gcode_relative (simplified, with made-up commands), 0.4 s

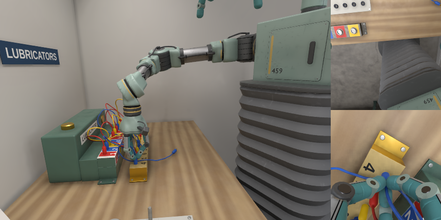R 542 -253 76, 1 0 -100, 91 -43 1, 3, tips 0 -8 146, 8 4 146, -10 5 145. L 379 -21 519, 0 0 -100, 0 -100 0, 142, tips 0 82 147, 71 -41 147, -71 -41 147. Base. Camera 736 344 384, -46 -86 -23, -88 48 -3

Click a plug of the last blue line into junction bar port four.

T1 G91 G1 X2.3 Y0.2 Z16.8 A0.0 B0.0 C0.0 S0.0
T2 G91 G1 X2.0 Y-0.6 Z-0.6
